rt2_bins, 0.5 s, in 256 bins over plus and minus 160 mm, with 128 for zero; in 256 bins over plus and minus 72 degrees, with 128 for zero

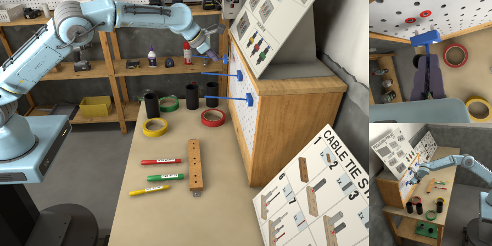R 807 188 263, 63 12 -77, -5 -98 -19, 3. Camera 705 -761 643, -2 82 -57, 100 -1 -5

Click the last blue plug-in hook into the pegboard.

0 132 130 128 128 127 129 255
